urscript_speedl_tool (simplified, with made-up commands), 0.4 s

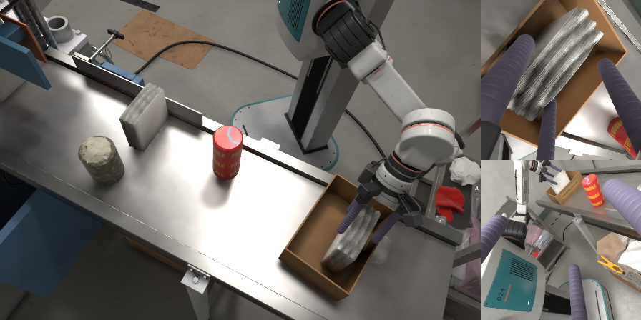R -114 495 923, 44 24 -87, -83 -25 -49, 116. L 302 735 257, -29 87 -40, -85 -43 -31, 81. Camera 1803, 6 87 49, 100 -7 0

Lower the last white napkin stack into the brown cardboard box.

right: speedl(in_tool([0.000, 0.000, 0.000, 0.00, 0.00, 0.00]), a=5)
right: rq_move(0)
left: speedl(in_tool([-0.090, 0.100, -0.138, 0.02, 0.00, 0.08]), a=5)
left: rq_move(1)
